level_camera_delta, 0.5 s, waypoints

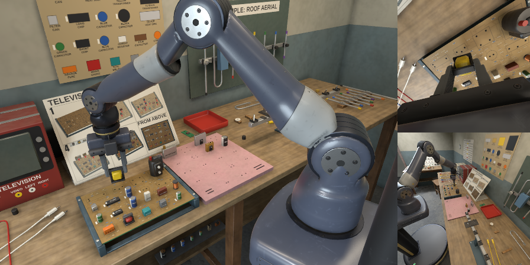R -260 465 659, 0 100 0, 94 0 35, 39. Base. Camera 564, -2 47 88, 100 4 0

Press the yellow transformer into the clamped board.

R543523543500472499490 B500500500
